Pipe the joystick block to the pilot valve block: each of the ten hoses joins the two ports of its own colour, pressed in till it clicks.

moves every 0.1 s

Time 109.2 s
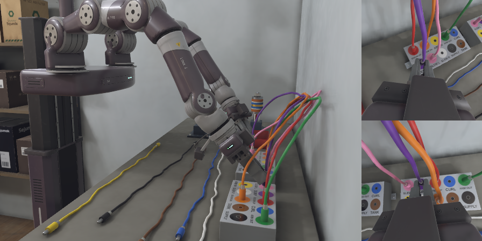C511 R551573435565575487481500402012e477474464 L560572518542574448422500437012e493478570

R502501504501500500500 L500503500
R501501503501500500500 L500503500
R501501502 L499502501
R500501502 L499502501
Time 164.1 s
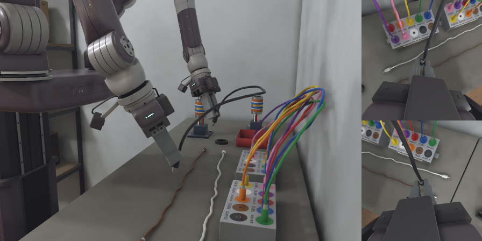C511 R499552404546587519526507404013e442443414 L529550509529587461428493431013e490434530

R545514495503504493500 L536514458493496495500
R544523503500503493500 L534523463495498493500
R542529507499501492500 L531529468496499492500
R535531509498500491500 L526530474497499491500
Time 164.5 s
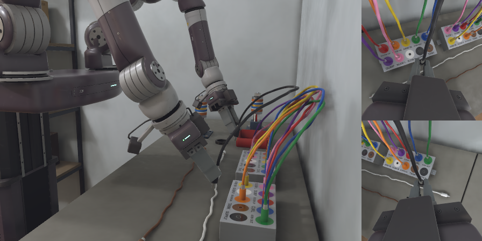C511 R519561403555581518523506403013e451456412 L544560493537582456430494429013e498447521

R528530508497500491500 L521529479497499491500
R519524506497501492500 L514524485498500492500
R511518504498501493500e507525502 L508518491498500493500
R504510503499500496500 L503510496
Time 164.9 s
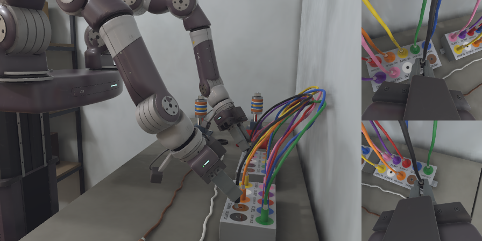C511 R528571405564575516523500403013e454471414 L552570486546576454430499428012e501461517

R500504502
L499499500500500499500
R499500501
hold
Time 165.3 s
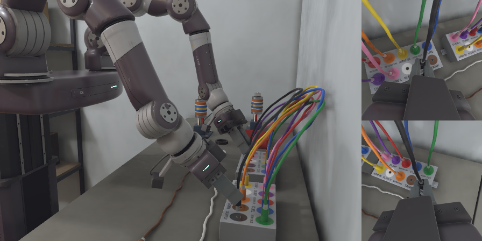C511 R528573406565574516523500403013e455472414 L552571486548575454430500428012e501463517

hold
hold
R499499501 L499499500
hold
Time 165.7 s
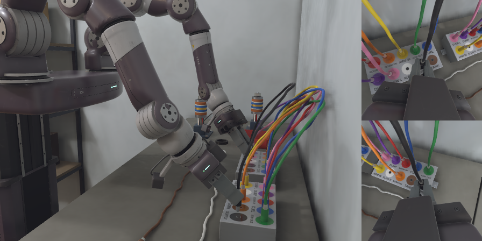C511 R528573406565575516524500403013e455472414 L552571486548575454430500428012e501463517

R499499501
hold
hold
R500502501 L499502500
R501504500500500501500 L499504500
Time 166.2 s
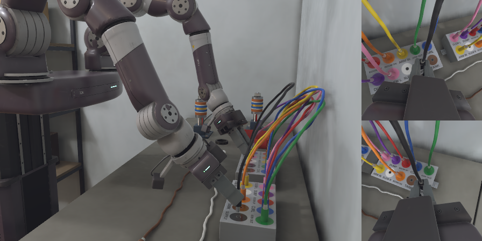C511 R529574406565575516524500403012e455472414 L552572486547575454430500428012e501463517

R501504500500500502500 L500505500
R500503500 L500504500
R500503501 L499504500
R499504501 L498503500
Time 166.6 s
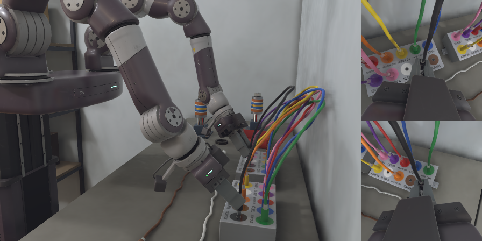C511 R529575406563576516524500403012e457473413 L552574486548575454430500428012e502465517

R499504501 L498503500
R499503500 L499504500
R499503500 L499504501
R499503500 L499503501
